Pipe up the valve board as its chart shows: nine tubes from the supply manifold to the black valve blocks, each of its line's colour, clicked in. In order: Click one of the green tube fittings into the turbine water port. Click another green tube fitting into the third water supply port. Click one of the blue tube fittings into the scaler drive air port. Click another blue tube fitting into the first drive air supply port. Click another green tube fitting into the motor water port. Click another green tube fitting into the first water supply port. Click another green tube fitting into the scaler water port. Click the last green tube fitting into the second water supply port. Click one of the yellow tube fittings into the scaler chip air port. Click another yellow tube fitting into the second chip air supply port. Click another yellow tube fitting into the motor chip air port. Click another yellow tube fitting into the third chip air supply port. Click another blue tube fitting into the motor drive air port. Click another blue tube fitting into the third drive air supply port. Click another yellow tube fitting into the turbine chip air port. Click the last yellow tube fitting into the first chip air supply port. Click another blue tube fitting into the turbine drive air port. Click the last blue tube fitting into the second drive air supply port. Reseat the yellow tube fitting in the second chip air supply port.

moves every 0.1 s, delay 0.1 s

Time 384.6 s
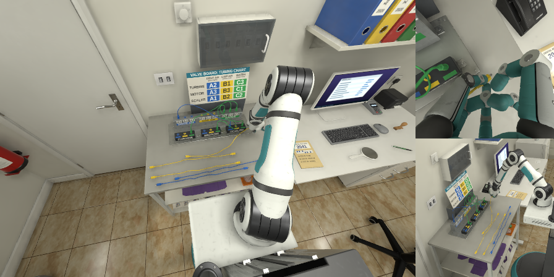C553 R583697425525586545530537412014t500496644i526492608m516521608r494514646l520507593e556560339

R491496500505511514500
R491496500505511514500
R491496499504510513500
R490497499504510513500
R490498499504511514500
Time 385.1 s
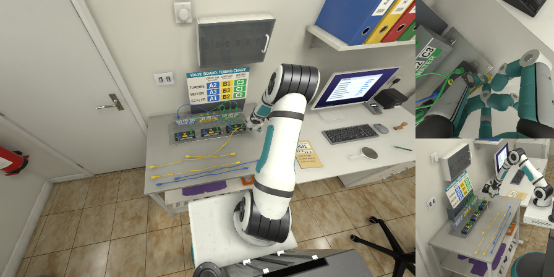C553 R577695425513587548500548412014t500496644i526492608m516521608r494514646l520507593e557558337

R490498499504511514500
R490497499504510513500
R490496500504510513500
R490496500505511514500
R489497500505511514500
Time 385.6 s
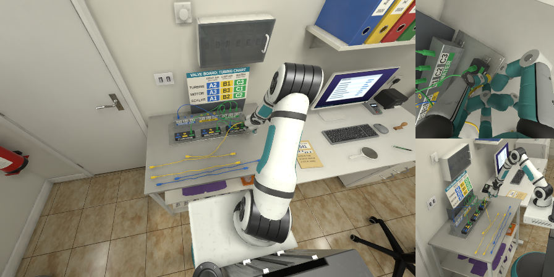C553 R571694426501585553469550419014t500496644i526492608m516521608r494514646l520507593e558557336

R489498500504510513500
R489498500504510513500
R488497500504511513500
R487497501504511513500
R486498501505511513500
